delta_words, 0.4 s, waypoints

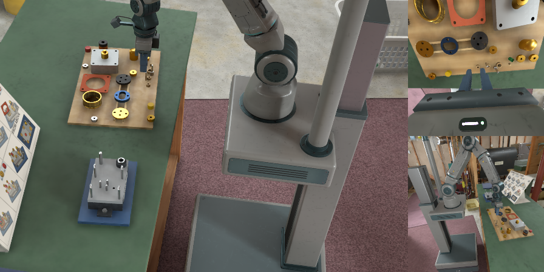R -94 1193 1586, 0 100 -1, 1 1 100, 19. Base. Camera 1286, 5 68 73, 100 -8 0

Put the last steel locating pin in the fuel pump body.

R right 6 down 15 away 32 tipaway 0 B500500500
